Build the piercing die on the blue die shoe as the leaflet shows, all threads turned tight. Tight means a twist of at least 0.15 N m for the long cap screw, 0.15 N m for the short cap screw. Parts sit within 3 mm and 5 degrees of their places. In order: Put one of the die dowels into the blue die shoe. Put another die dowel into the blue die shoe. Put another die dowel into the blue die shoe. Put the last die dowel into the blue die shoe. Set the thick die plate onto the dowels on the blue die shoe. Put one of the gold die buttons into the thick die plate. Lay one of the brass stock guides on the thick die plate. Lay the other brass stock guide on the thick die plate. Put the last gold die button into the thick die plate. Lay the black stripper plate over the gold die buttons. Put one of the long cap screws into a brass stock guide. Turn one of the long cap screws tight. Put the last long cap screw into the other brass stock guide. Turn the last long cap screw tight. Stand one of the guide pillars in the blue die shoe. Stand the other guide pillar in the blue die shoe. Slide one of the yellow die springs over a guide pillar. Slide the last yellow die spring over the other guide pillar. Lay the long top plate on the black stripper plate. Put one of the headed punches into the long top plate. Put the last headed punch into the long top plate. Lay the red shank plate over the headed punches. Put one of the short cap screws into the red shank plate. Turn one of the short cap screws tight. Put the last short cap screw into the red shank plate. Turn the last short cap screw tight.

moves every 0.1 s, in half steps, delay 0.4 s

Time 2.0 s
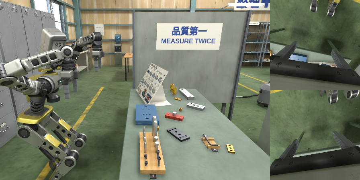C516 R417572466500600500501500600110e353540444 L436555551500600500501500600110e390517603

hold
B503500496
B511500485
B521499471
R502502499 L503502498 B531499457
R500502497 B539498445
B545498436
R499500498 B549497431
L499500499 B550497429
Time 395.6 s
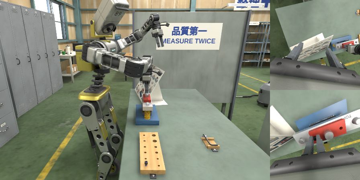C516 R519590524500600500463501407011e498536454 L551519595526596486453500412074e507501659

R499500501501522501500
hold
hold
R499500501500498500510
R499500501500498500508
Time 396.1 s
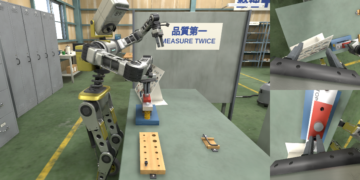C516 R519590523501600500407501462011e497539454 L551519595526596486453500412074e507501659

hold
hold
R500500500500492500500
R500500500500454500500
R500500500500414500500
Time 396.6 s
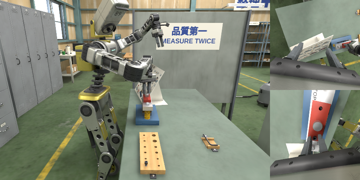C516 R519590524500600500407500463019e497539455 L551519595526596486453500412074e507501659

R501500499500396500500
R501498499500392500500e504478499
R499498499500390500500
R500500500500390500500
R500500500500390500500
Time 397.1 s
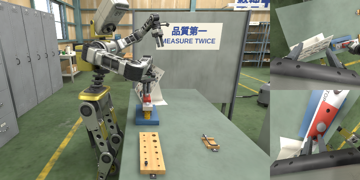C516 R519590524500600500432500426019e498538454 L551519595526596486453500412074e507501659

R500500500500390500500
R500500500500390500500
R500500500500390500500
R500498500500392500500
R500498500500392500500
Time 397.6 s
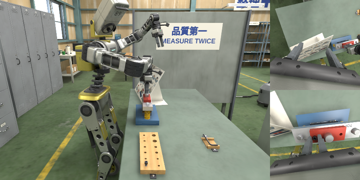C516 R519590523500600500530500404019e498533454 L551519595526596486453500412074e507501659

R500500500500390500500
R500500500500390500500
R500500500500390500500e503484500
R500500500501390501500
R500500500501392501500
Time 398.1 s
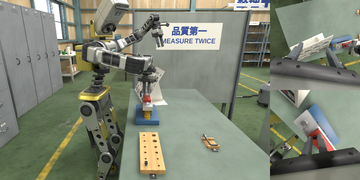C516 R519590523500600500597500477019e499531454 L551519595526596486453500412074e507501659

R500500500500392500500
R500500500500390500500
R500500500500390500500
R500500500500390500500
R500500500500390500500
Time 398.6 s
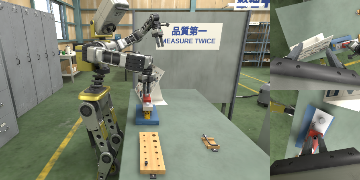C516 R519590523500600500569500572019e499528454 L551519595526596486453500412074e507501659

R500498500500392500500
R500500500500398500500e503484503
R500500500500436500500
R500500500500478500500
hold
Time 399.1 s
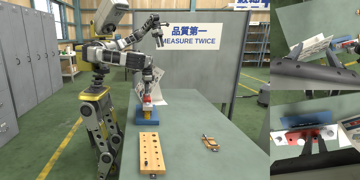C516 R519590523500600500472500596019e500526454 L551519595526596486453500412074e507501659

R500500500500502500482
hold
R500500500500500500500
hold
R500500500500508500500
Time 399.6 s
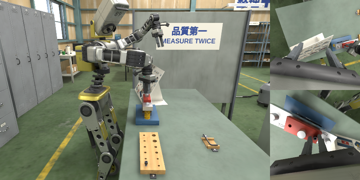C516 R519590523500600500438500578018e500524455 L551519595526596486453500412074e507501659

R500500500500546500500
R500500500500588500500
R501500499500606500500
R501500499500608500500
R501500499500610500500
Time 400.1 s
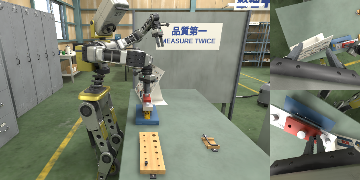C516 R519590524500600500444500583011e500525455 L551519595526596486453500412074e507501659

R501500499500610500500
R500500497500610500500
R500500497500610500500
R500500497500610500500
R500500497500610500500
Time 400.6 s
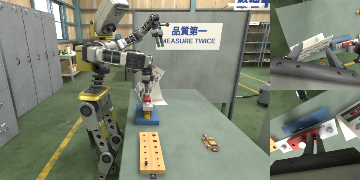C516 R519590524500600500539500592011e500527454 L551519595526596486453500412074e507501659

R500500497500610500500e499502499
R499500496499610501500
R499500496499608501500
R499500496499608501500
R499500496499610501500
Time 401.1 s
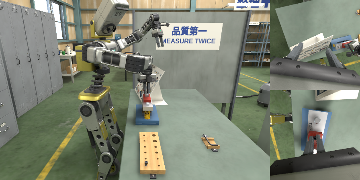C516 R519590524500600501599500513011e499530454 L551519595526596486453500412074e507501659

R497500497499610501500
R497500497499610501500
R497500497500610500500
R497500497500610500500
R497500497500608503500
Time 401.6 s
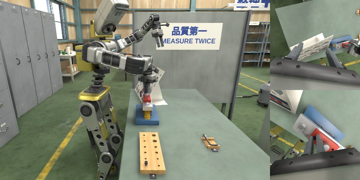C516 R519590524500600500561500421011e499533454 L551519595526596486453500412074e507501659

R499500499500608503500
R499500499499610501500e500508503
R497500500500610500500
R497500500500602500500
R499500499500564500500
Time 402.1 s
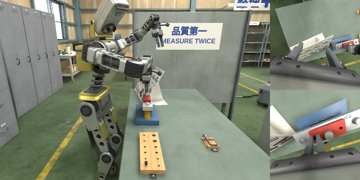C516 R519590524500600500463500407011e498537454 L551519595526596486453500412074e507501659

hold
hold
hold
R500500500500500500510
R500500500500500500508
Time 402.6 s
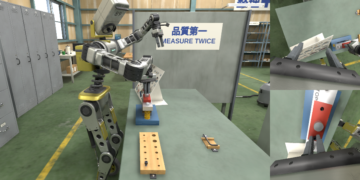C516 R519590523500600500407500463011e497539454 L551519595526596486453500412074e507501659

hold
hold
R500500500500474500500
R500500500500430500500
R500500500500402500500
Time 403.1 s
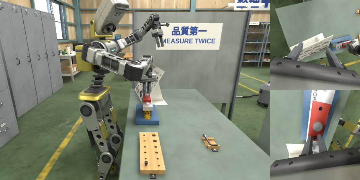C516 R519590523500600500407500463019e497539455 L551519595526596486453500412074e507501659

R500500500500392500500
R500500500500390500500
R500500500500390500500
R500498500500392500500e504478499
R500500500500392500500
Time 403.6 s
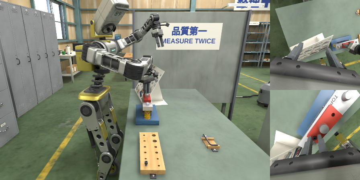C516 R519590523500600500449500414019e498537454 L551519595526596486453500412074e507501659

R500500500500390500500
R500500500500390500500
R500498500500390500500
R500500500500390500500
R500500500500390500500
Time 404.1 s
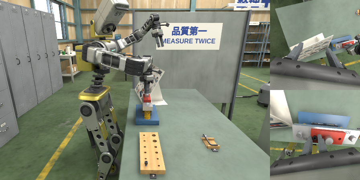C516 R519590523500600500549500413019e499533454 L551519595526596486453500412074e507501659

R500500500500392500500
R499500501500392500500
R499500501500390500500
R500500500500390500500
R501500499500390500500
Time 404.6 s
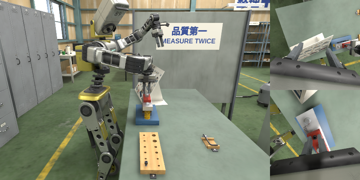C516 R519590523500600500600500498019e499530454 L551519595526596486453500412074e507501659

R501500499500390500500e503484503
R500500500500392500500
R500500500500392500500
R500500500500390500500
R500500500500390500500
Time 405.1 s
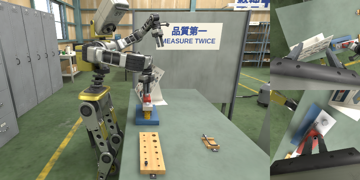C516 R519590523500600500552500585019e499527454 L551519595526596486453500412074e507501659

R500500500499390501500
R500500500499416501500
R500500500500460500500
hold
hold
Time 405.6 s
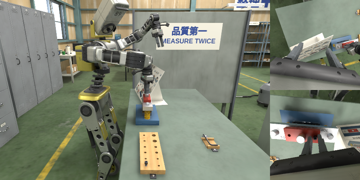C516 R519590523500600500453500588019e500525454 L551519595526596486453500412074e507501659

R500500500500500500482
hold
hold
hold
R500500500500524500500
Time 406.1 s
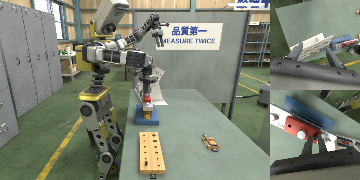C516 R519590524500600500438500578011e500525454 L551519595526596486453500412074e507501659

R500500500500564500500
R500500500500592500500
R501500499500600500500
R501500499500602500500e500498500
R501500499500602500500
R501500499500602500500
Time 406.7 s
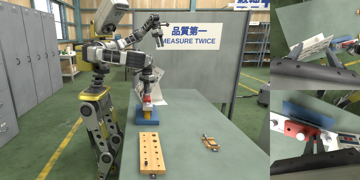C516 R519590524500600500465500594011e500526454 L551519595526596486453500412074e507501659

R500500497500602500500
R500500497500602500500
R500500497499602501500
R500498497499602501500
R500498497500600500500
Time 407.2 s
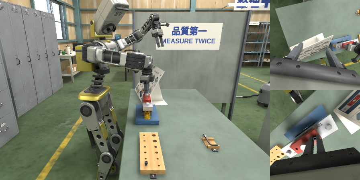C516 R519590524500600500558500582011e499527454 L551519595526596486453500412074e507501659

R500498497500600500500
R500498497499602501500
R499498496499602501500
R499498496499602501500
R497498497499602501500
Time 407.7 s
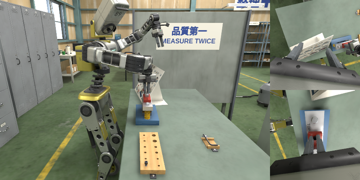C516 R519590524500600501600500500011e499530454 L551519595526596486453500412074e507501659

R497498497499602501500e499504499
R499498499500602500500
R499498499500604500500
R501498499500580500500
R501500499499538501500
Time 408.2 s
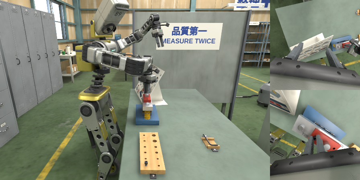C516 R519590524500600500557500418011e498533454 L551519595526596486453500412074e507501659

hold
R500500497500502500500
hold
hold
R501500499500528500500
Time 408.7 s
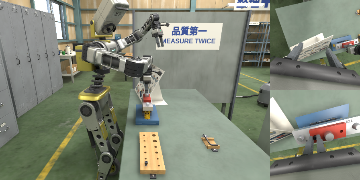C516 R519590524500600500495500400012e498535454 L551519595526596486453500412074e507501659

R501500499500556500500
R500500497500566500500
R499500499500562500500
R499500499499540501500
R500500497499516501500
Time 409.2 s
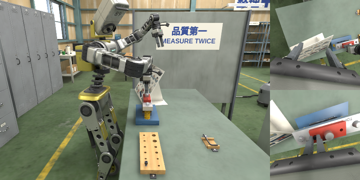C516 R519590524500600500479500402011e498536454 L551519595526596486453500412074e507501659

hold
hold
R500500500500500500500
hold
hold
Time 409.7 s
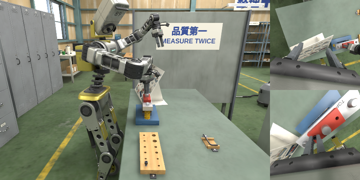C516 R519590524500600500447500415011e498537454 L551519595526596486453500412074e507501659

hold
R500500500500500500514
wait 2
R500500500
R500494500
R499476499499502499500
R499462490499502499503
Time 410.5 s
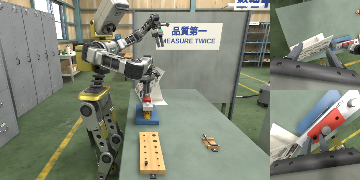C516 R519590524500600500446500416025e498537454 L551519595526596486453500412074e507501659

R498460472500498500500
R496458452500494500500
R494450437500492500500
R494442429500490500500
R493438422500490500500
R492438418499490501500
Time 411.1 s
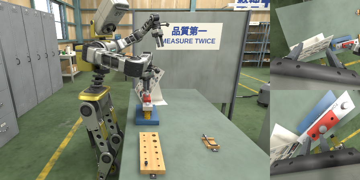C516 R518582519500600500447500415028e495532449 L551519595526596486453500412074e507501659

R492442412499490501500
R492452406499490501500
R491466402500490500500
R493480398500490500500
R493490395499490501500
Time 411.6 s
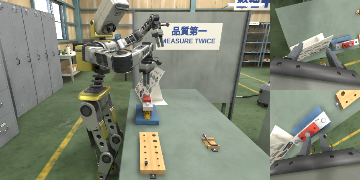C516 R516566498501600500455500411028e480524435 L551519595526596486453500412074e507501659

R491498394499492501500
R491500394500490500500
R491500394500490500500
R491500394499490501500
R491502394497490500500
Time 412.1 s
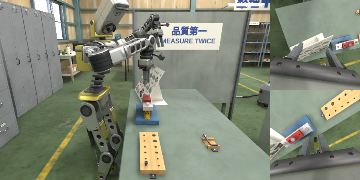C516 R514559470500600500464500407028e458522424 L551519595526596486453500412074e507501659

R491504396499490499500
R491514399500490500500
R493534403500490500500
R494554411499490499500
R495572423497490500500
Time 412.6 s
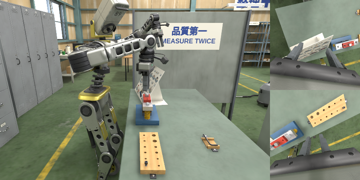C516 R511559441500600500472500404028e443522422 L551519595526596486453500412074e507501659

R497582435497490500500
R498588442499490499500
R495590445499490499500
R496590446500490500500
R498586448500490500500
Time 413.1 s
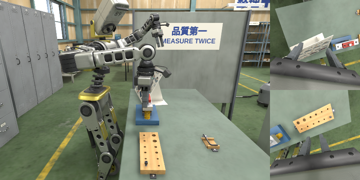C516 R509573417500600500481500402028e437523422 L551519595526596486453500412074e507501659

R498578453499490499500e520512501
R499568460499492499500e521510502
R500556465499494499500
R498548472500496500500
R498536477499496499500
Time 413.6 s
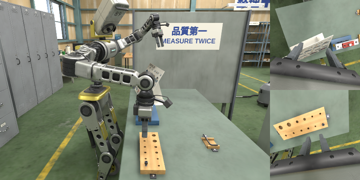C516 R508597401500600500491500400028e441527422 L551519595526596486453500412074e507501659

R499524484
R500512494
hold
R500500500
hold
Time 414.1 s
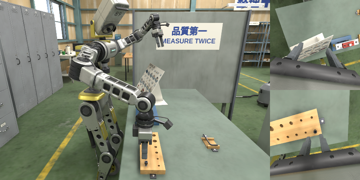C516 R507610393501600500496500400028e446531423 L551519595526596486453500412074e507501659

R503504500
R508514503501500501500
R510522505
R507524502
R503520500
